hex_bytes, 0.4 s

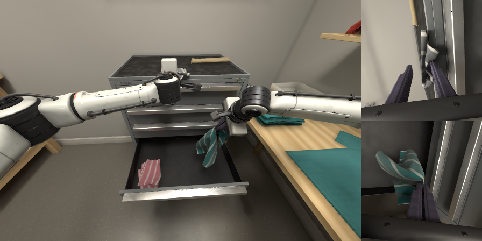R 178 376 401, -3 85 53, -6 -53 84, 2. L -39 177 545, -3 14 99, 1 99 -14, 42. Base. Head -3 40. Camera 1175, 0 64 77, 100 0 0

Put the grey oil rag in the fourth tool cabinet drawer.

800800800800800800F9B7F17C3869800800800B23800800800800800
